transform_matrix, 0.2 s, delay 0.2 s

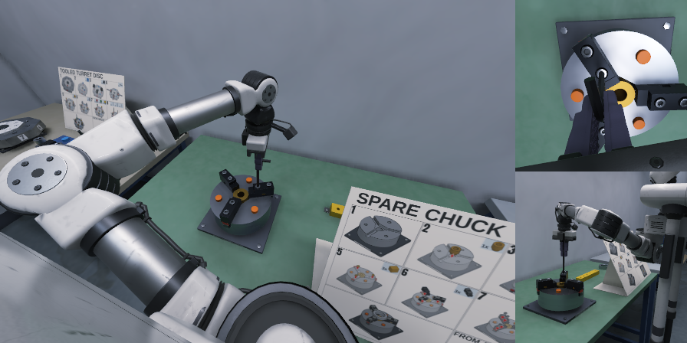R 623 166 256, 0 0 -100, -98 -19 0, 8. Base. Camera 247 29 613, 67 25 -70, 35 -94 0
matrix: 0.194 -0.981 0.003 0.623 -0.981 -0.194 -0.003 0.166 0.004 -0.002 -1.000 0.256; gripper: 0.008
base: 0.000 0.000 0.000

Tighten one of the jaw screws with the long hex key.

matrix: -0.606 -0.795 -0.002 0.620 -0.795 0.606 -0.005 0.167 0.006 -0.002 -1.000 0.255; gripper: 0.000
